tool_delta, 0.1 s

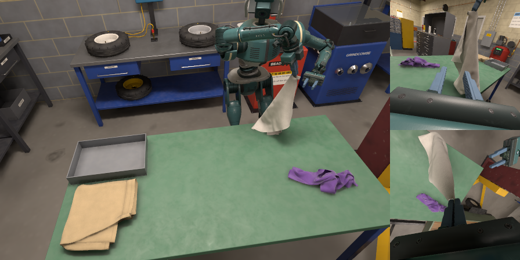R 433 593 992, 35 94 -2, 64 -23 73, 2. L 606 789 1163, -57 0 -82, -82 1 57, 37. Base. Camera 1823, -3 69 73, 100 5 0

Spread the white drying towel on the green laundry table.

R492508522500500492498 L483495493507500500500 B500500500
